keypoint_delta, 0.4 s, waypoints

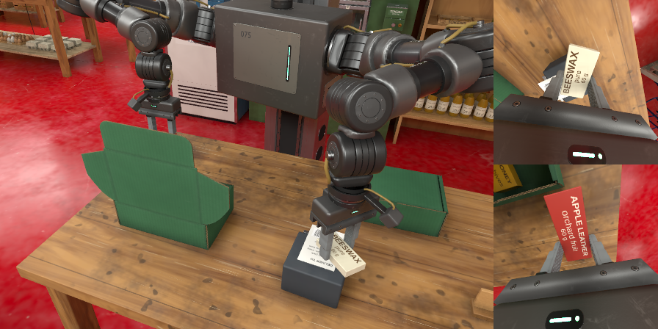R -236 543 949, 0 100 0, -94 0 34, 49. L 174 522 498, 0 100 -1, -90 0 -44, 45. Base. Camera 665, 0 56 83, 100 -1 0

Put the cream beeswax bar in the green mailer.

R500500500495500502504500499 L414501601497500530501500474
